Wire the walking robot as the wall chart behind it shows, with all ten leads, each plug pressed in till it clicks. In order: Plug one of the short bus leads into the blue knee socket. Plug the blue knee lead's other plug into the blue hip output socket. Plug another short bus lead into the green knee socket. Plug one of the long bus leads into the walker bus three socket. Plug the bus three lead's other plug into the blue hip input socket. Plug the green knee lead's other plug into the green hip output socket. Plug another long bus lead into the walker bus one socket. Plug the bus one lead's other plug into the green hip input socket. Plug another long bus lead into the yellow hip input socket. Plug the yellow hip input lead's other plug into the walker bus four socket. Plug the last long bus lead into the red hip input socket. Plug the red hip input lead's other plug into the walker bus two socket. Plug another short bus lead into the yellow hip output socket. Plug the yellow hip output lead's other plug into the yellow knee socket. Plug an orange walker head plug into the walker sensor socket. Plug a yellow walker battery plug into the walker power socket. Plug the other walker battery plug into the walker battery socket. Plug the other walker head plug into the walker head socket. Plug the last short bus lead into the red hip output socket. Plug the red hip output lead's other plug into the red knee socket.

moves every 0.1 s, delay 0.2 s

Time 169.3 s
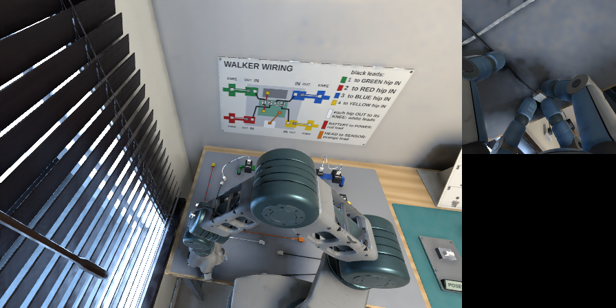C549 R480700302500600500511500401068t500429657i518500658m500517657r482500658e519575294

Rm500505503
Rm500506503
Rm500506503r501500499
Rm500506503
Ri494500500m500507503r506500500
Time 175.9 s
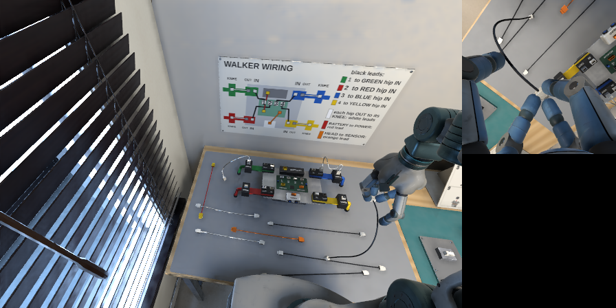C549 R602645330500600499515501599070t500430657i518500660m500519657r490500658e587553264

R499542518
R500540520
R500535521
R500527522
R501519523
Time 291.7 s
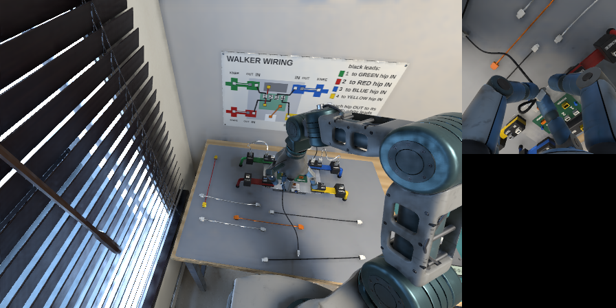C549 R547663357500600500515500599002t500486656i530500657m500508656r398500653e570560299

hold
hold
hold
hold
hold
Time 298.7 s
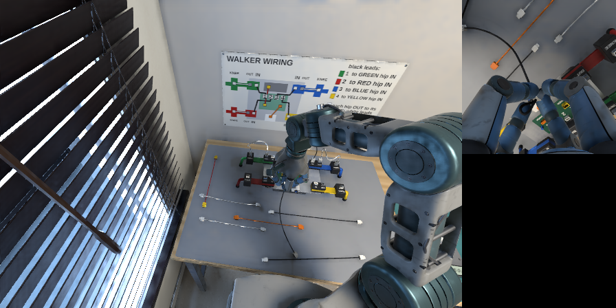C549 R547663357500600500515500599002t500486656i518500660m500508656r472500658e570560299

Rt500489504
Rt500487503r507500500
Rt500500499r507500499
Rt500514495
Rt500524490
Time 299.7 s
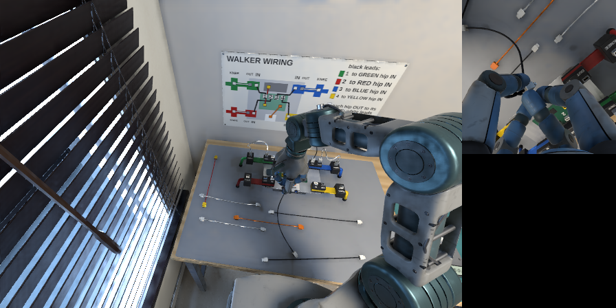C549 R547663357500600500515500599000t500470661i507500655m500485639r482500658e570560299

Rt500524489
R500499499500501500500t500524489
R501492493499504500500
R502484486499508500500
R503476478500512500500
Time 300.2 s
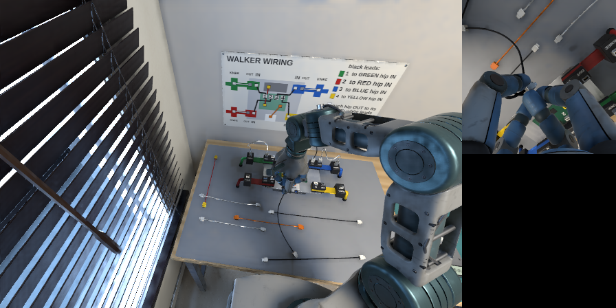C549 R547662356500600500516500599000t500471661i507500655m500486640r482500658e570559298

R504472474500515500500
R506470472499517500500
R509471472499518500500
R515476472499519500500
R522482473499520499500
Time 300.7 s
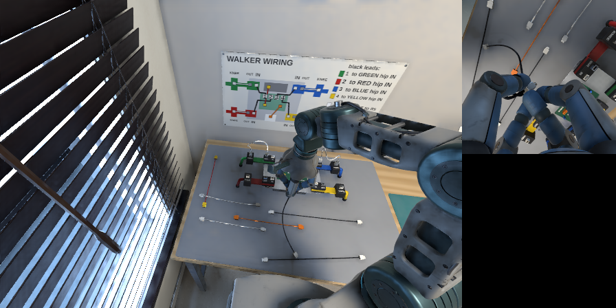C549 R549649344500600500541500591000t500471661i507500655m500486640r482500658e576554281

R531492478499521499500
R537501482499520500500
R542508486499519500500
R544511488500519500500
R543513489500518500500
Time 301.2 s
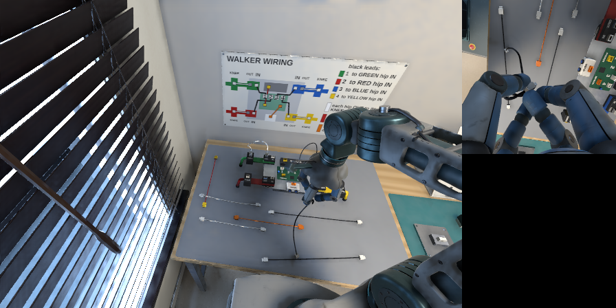C549 R566644331500600500573500568000t500471661i507500655m500486640r482500657e583552266

R543513489500518500500
R543514490499518499500
R543515490500518499500
R542517491500518499500
R541519491500518500500e509504504
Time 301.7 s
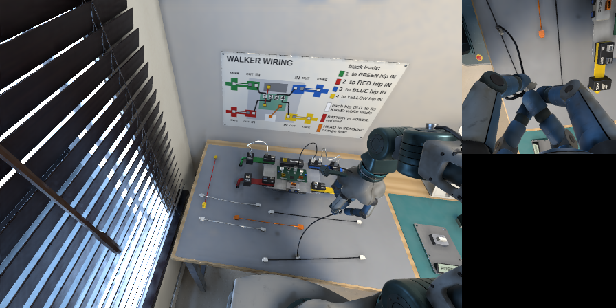C549 R587651326500600499590501543000t500471661i507500655m500486640r482500657e586552262

R537520494500517500500e511506507
R533521495500516499500
R530523497501516499500
R529525498501516499500
R529526497500515499500
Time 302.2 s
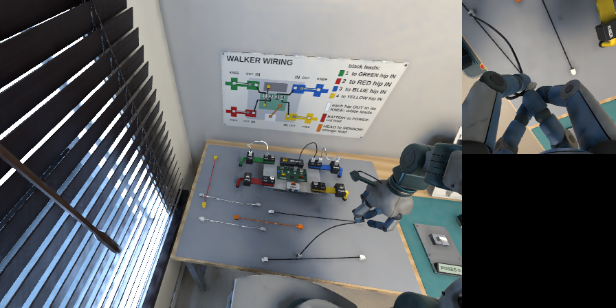C549 R607661322500600499599501512000t500471661i507500655m500486640r482500658e591555267

R528527498500515499500
R527527499500515499500
R526527498501514500500
R525527499501513500500
R522527499500512499500
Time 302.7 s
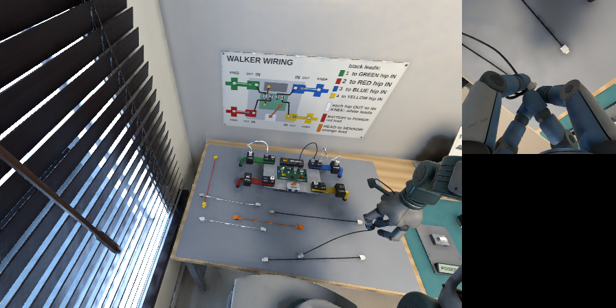C549 R624677321499600499598500481000t500471661i507500655m500486640r482500657e601560277

R517525500500508499500
R512522499501505499500
R508520499e510513507
R506521500500501500500e510514508
R505521500
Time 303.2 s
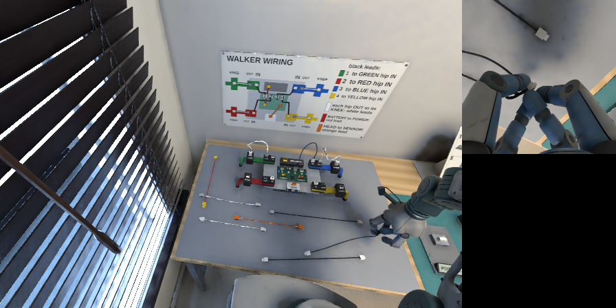C549 R632690320500600500594500467000t500471661i507500655m500486640r482500657e609568284

R505519500
R503511500
hold
hold
Rt500494499i506500500m500506506r494500499
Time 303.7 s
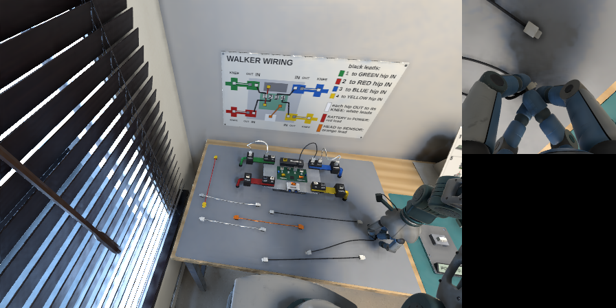C549 R634698320500600499594500467000t500471661i507500655m500486640r482500658e612573288

Rt500492497m500512509
Rt500492497i506500500r494500499
Rt500491497i506500500m500511507r494500499
Rt500486499i506500500m500508504r493500500
Ri506500500m500507502r492500501
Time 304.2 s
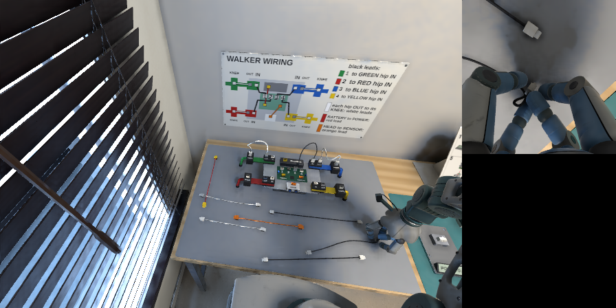C549 R634698320500600499594500467015t500462658i515500656m500496647r476500656e612573288

Rt500494500i506500499m500506501r490500501
Ri507500500m500507501r490500501
Rt500501500i508500500m500508502
Ri509500501m500508502
Ri510500501m500509503
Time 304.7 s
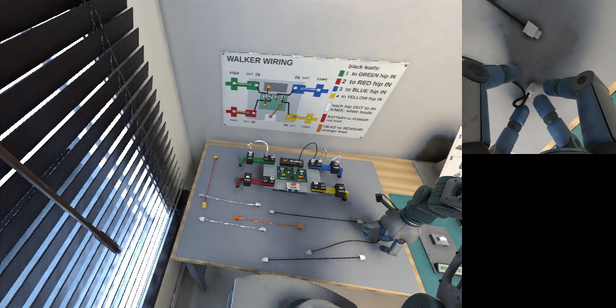C549 R634698320500600499594500467034t500452657i523500656m500505650r464500657e612573288

Ri510500501m500510503
Ri509500501m500510503
Rm500510503
Rm500510503
Rm500510502
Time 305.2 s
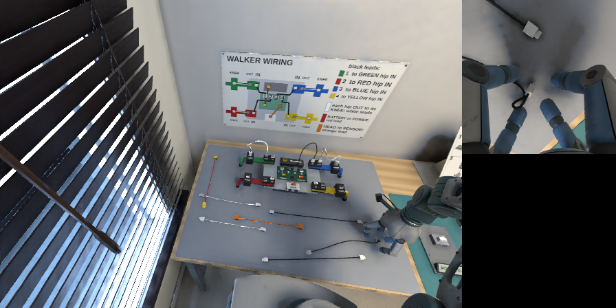C549 R634698320500600499594500467047t500452657i537500657m500519654r461500658e612573288

Rm500510502
Rm500510501
Rm500510501
hold
hold
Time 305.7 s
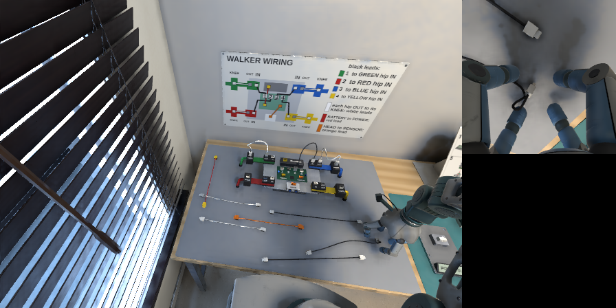C549 R634698320500600499594500467063t500452657i539500657m500535657r461500658e612573288

hold
hold
hold
hold
hold
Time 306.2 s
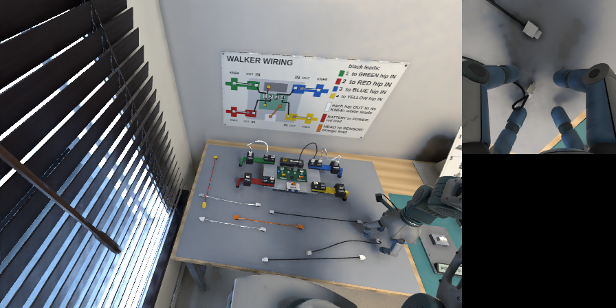C549 R634698320500600499594500467067t500452657i539500657m500538657r461500658e612573288

R500494500501500499500
R499487500
R499484499
R500484500
R500481500
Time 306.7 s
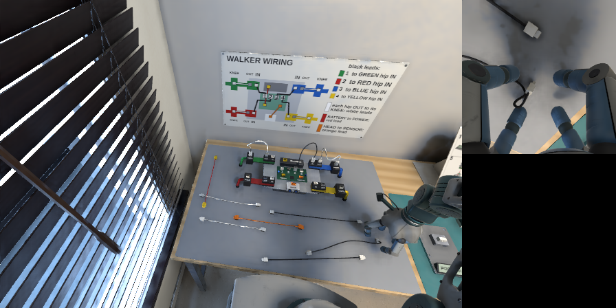C549 R634695320501600500594499467067t500452657i539500657m500539657r461500658e610570285

R499477500
R499474500
R500473500
R501474500
R500477500
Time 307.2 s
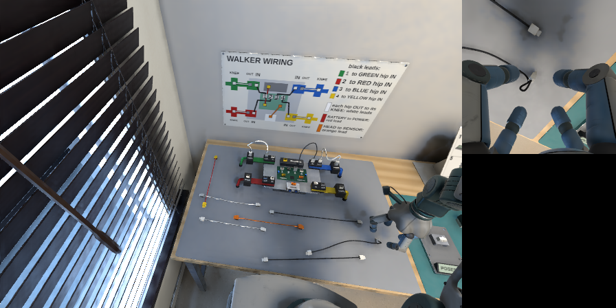C549 R634681320501600500594499467067t500452657i539500657m500539657r461500658e606563279

R500487501
R500496501
hold
R500500500
Rt500488500i494500501m500493501r507500501
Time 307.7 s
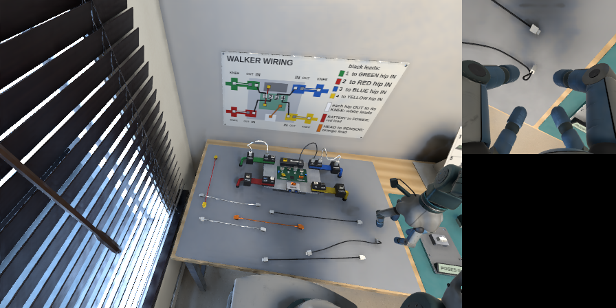C549 R634675320501600500594499467067t500452657i539500657m500539657r461500658e604561276

Rt500477500m500494501r506500501
Ri494500502m500494502r506500502
Ri494500501m500494501r506500501
Ri494500501m500494501r506500501
Ri493500500m500492500r508500500
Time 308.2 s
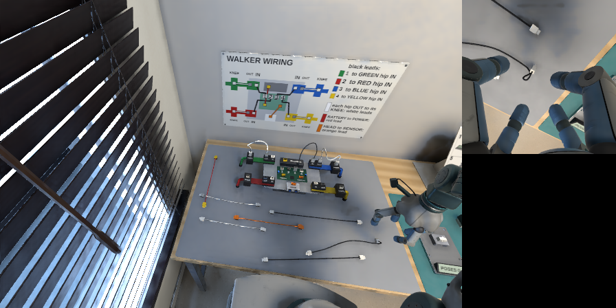C549 R634675320501600500594499467082t500431658i533500659m500533659r467500659e604561276

Ri492500500m500491499r509500499
Ri491500499m500490498r510500498
Ri492500498
hold
Ri497500499
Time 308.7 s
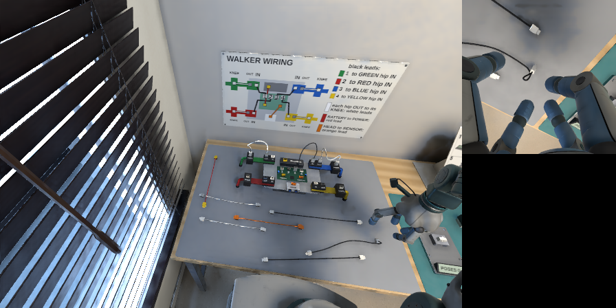C549 R634675320501600500594499467072t500430657i522500659m500520658r479500658e604561276

hold
hold
R496497509500497500500
R491494520500494501500
R485492531500491501500
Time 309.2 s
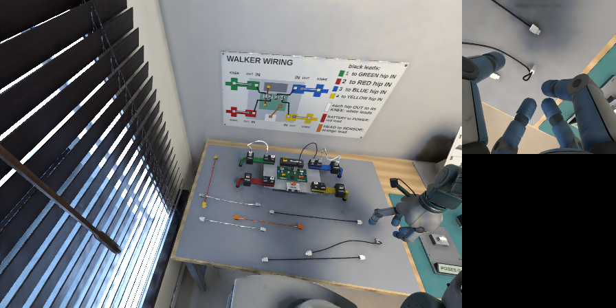C549 R634675320501600500595500467069t500430657i518500657m500518658r482500658e604561276

R482492537500489500500
R483501535500489500500
R486513528500491500500e500512523
R493525516500495500500
R497531506
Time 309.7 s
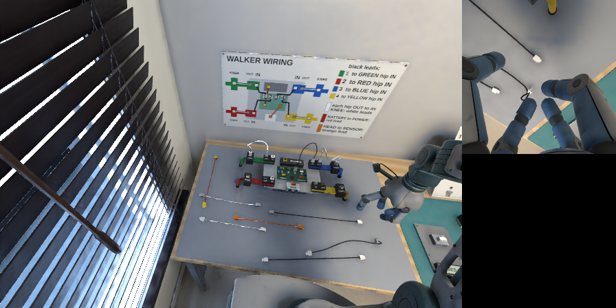C549 R626673337500600500599500484069t500430657i518500657m500518658r482500658e602564287

R499534501
R500534500
R500530500
R500525500
R500515500
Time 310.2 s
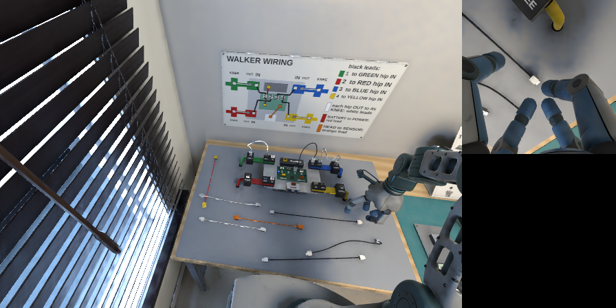C549 R625692340500600500599500487069t500430657i518500657m500518658r482500658e605572297

hold
R500500499
hold
hold
hold
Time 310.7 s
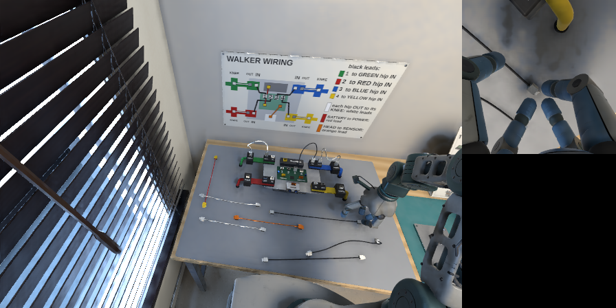C549 R625696340500600500599500487069t500430657i518500657m500518658r482500658e606574299

R495504497
R490507494500501500500
R492508495
R497508498
R500507500
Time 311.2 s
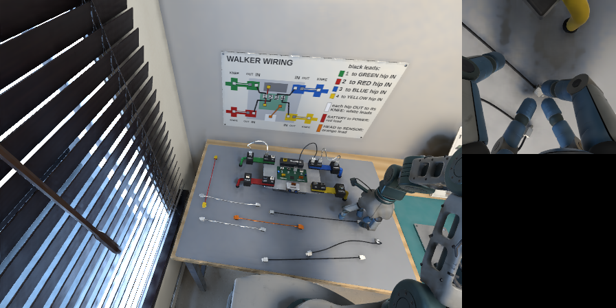C549 R622698338500600500599500486069t500430657i518500657m500518658r482500658e605574300

R501505501
R502504500
R502504500
R501504500m500501501
R500504500m500503502
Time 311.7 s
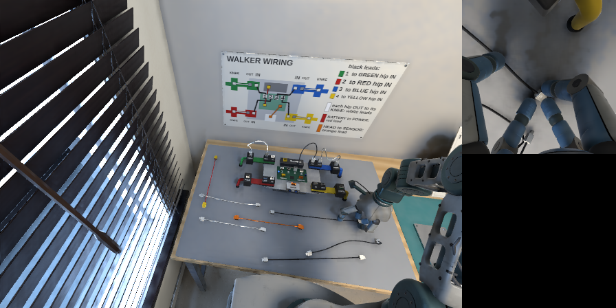C549 R623701338500600500599500486068t500429657i518500657m500516657r482500658e606576301

Rm500505503
R499504500m500507504
Rm500508504
Rm500509504
Ri494500500m500509504r506500500
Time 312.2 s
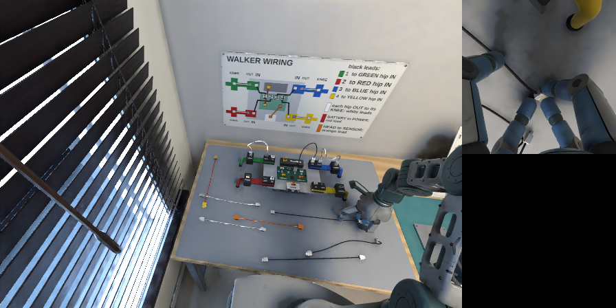C549 R623701338500600500599500486069t500429657i518500657m500517657r482500658e607576301

Rm500510504
R500504500i494500500m500508503r506500500
Ri494500500r506500500
Rm500506501
Rm500503500
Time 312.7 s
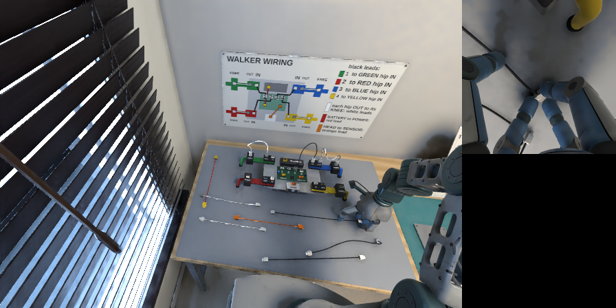C549 R623701338500600500599500486072t500429657i515500659m500521659r485500659e607576301

Ri492500498m500497498r508500498
Ri490500496m500494498r510500496
Ri488500495r512500495
Ri486500493r514500493
hold
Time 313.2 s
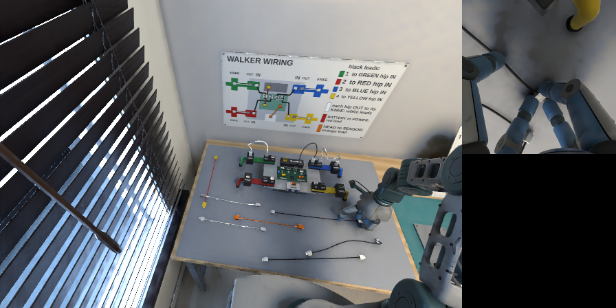C549 R623700338500600500599500486070t500429657i514500660m500519658r486500660e606576301

hold
R500500500i486500493m500498500
R500494500
R498486500500499500500m500497500
R496479501500497500500
R493469502500495500500m500497499
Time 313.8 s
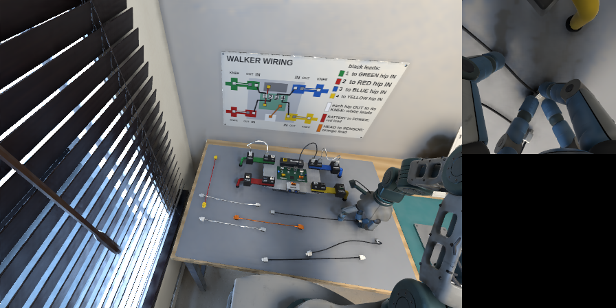C549 R622698338500600500599500487069t500429657i513500660m500518658r486500660e605574299

R490459503500492500500e486479477
R487447504500489500500e483476472
R485439505499488500500e482476471
R483436506499487500500
R482436506499487500500
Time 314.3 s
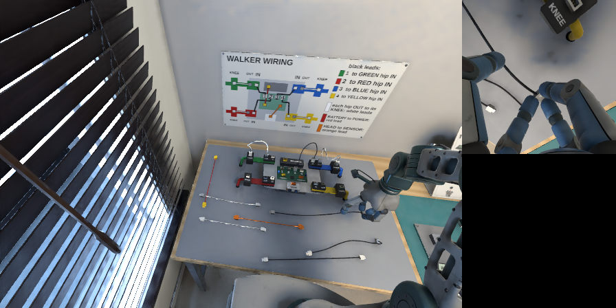C549 R618677340500600501600500501069t500429657i513500660m500517658r486500660e598562287

R477439506499487500500
R470442508499486501500
R460448510499486501500
R453455511499486500500
R447462512499487500500
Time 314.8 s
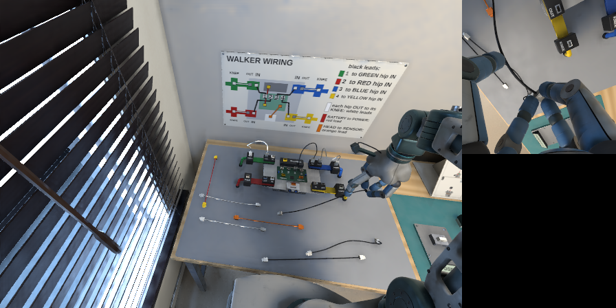C549 R605644343500600501597500525069t500429657i513500660m500517658r486500660e589555276

R443467513499487500500
R441470513499487501500
R440471513500486501500
R442473509500484500500
R445476504499482500500
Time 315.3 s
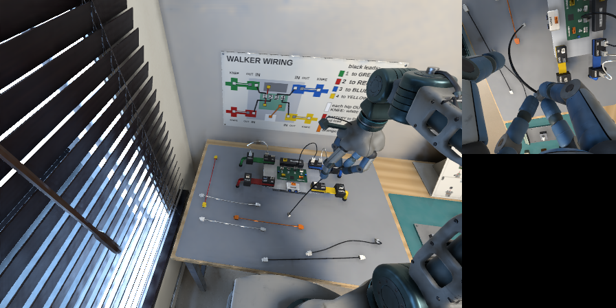C549 R573624350500600501586500550069t500429657i513500660m500517658r486500660e581553278

R454485493499477500500
R464494483500472500500
R474502474500469501500
R481507471499469501500
R484514473499469500500
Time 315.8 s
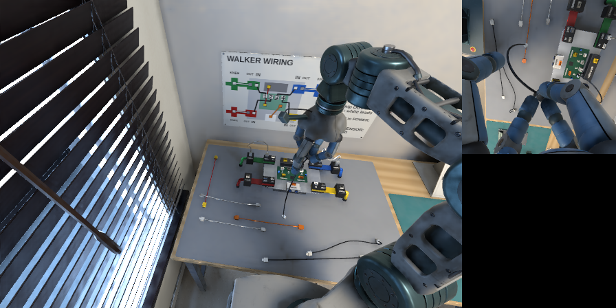C549 R550617345501600501555499583069t500429657i513500660m500517658r486500660e577552278

R485522479500471500500
R489534494500479500500
R494544511499489501500
R497549522499496501500
R499549525e487508530
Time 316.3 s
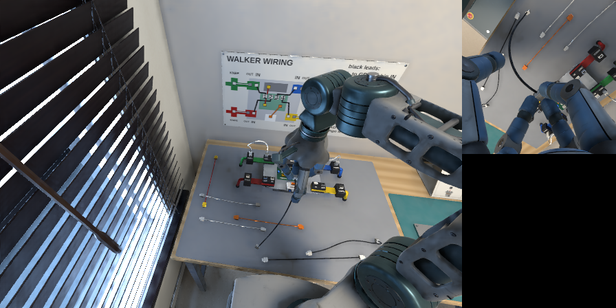C549 R543629338501600501516499599069t500429657i513500660m500517658r486500660e577552277

R500548526
R502548526
R506545528
R514540527
R525532525
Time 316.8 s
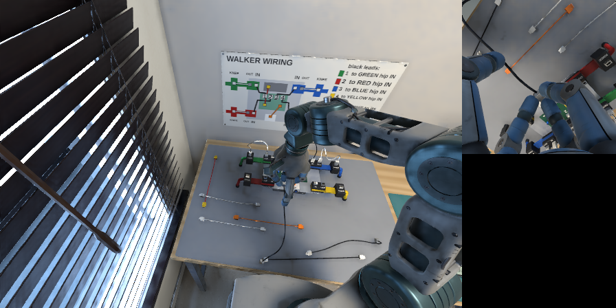C549 R543655351500600499514501599069t500429657i513500660m500517658r486500660e570558295

R532525524
R534520523
R531517522
R521515521
R511513519
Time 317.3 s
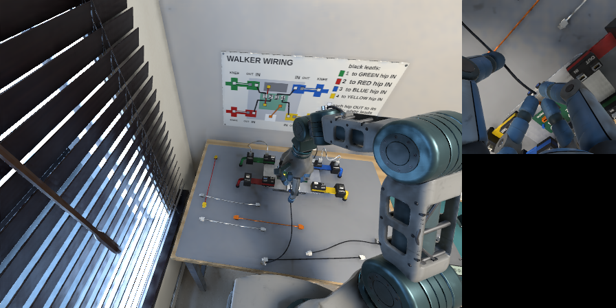C549 R558671365500600499514501599069t500429657i513500660m500517658r486500660e572564308

R504508512
hold
hold
hold
hold
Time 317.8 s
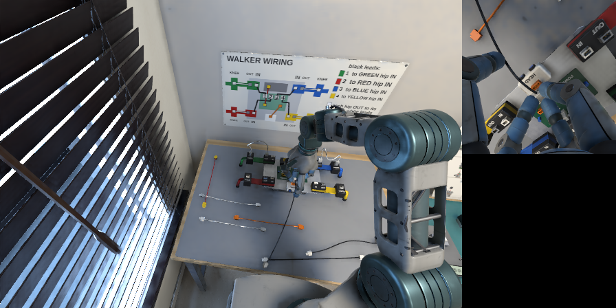C549 R561675370500600500515500599069t500429657i513500660m500517658r486500660e573567312

hold
R500505500
R499509500500501499500
R499510501
R499508501
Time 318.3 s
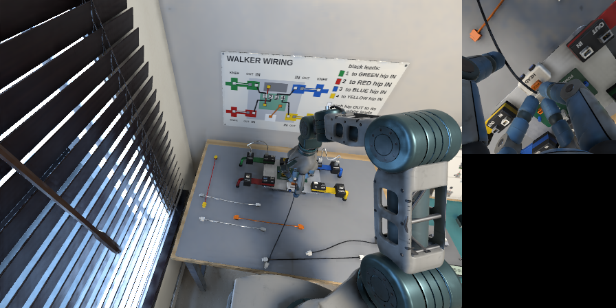C549 R561676370500600500515500599069t500429657i513500660m500517658r486500660e572568313

R500506501
R500507500
R500508500
R500508499i494500496m500503500r508500496
R500507498i493500496m500503500r510500495
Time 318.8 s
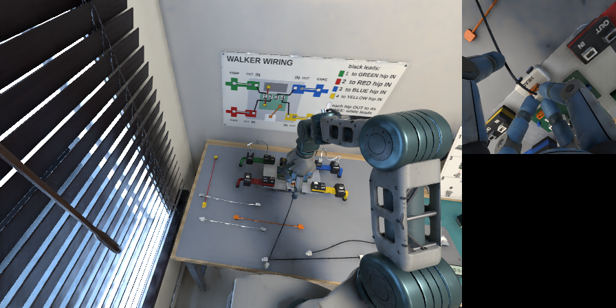C549 R561679371501600501516499599067t500429657i513500659m500516657r486500660e572569315

R500505497i491500495m500502500r513500493
R500500498i487500493r514500493
R500495499
R499490498
R499487496
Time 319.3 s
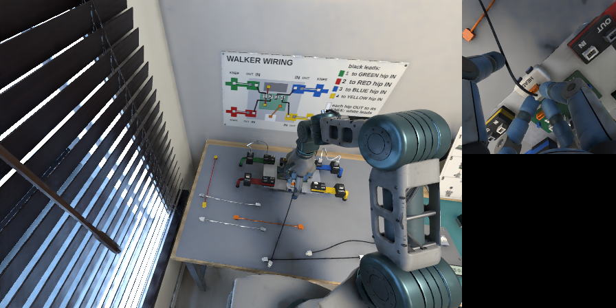C549 R561678370501600500516500599070t500429657i514500659m500518657r487500659e572569314

R499490491
R498495487e502496488
R498499490e502500491
Re501499496
R500500500
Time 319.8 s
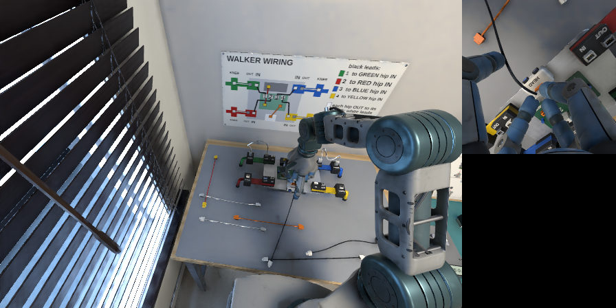C549 R561675366501600500515499599070t500429657i514500659m500518657r487500659e572566309

hold
hold
hold
hold
R500499500500494501500
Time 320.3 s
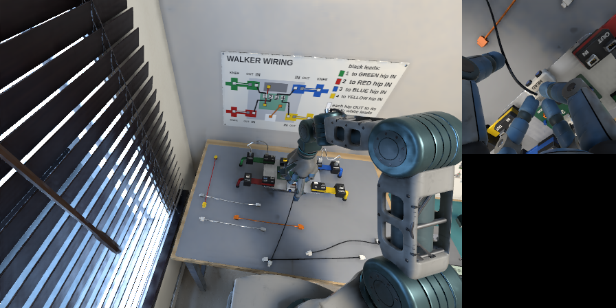C549 R561675366501600500515500599070t500429657i514500659m500518657r487500659e572566309

R500499500500487500500
R501499500500483500500
R500499500500481500500
R500498500500480500500
R500499500500481500500
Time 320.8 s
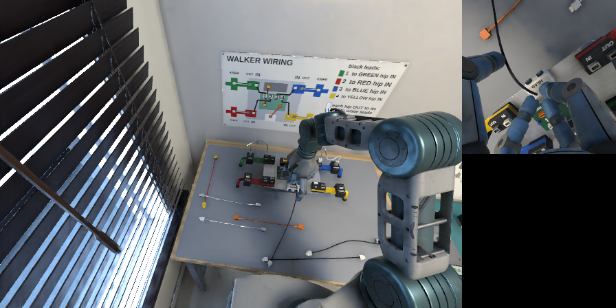C549 R561674366500600500496500600070t500429657i514500659m500518657r487500659e573566309

R500499500500482500500
R500499500500485500500
R500499500500491500500
hold
hold
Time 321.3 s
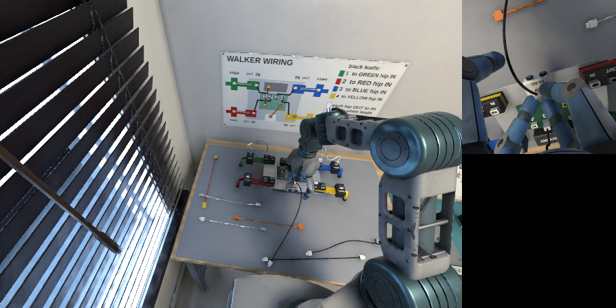C549 R561674366500600500464500593070t500429657i514500659m500518657r487500659e573566309

hold
Rt500504500i495500498r505500498
Rt500524500i491500497r508500497
Rt500515503r512500494
Rt500512503i489500496r514500493
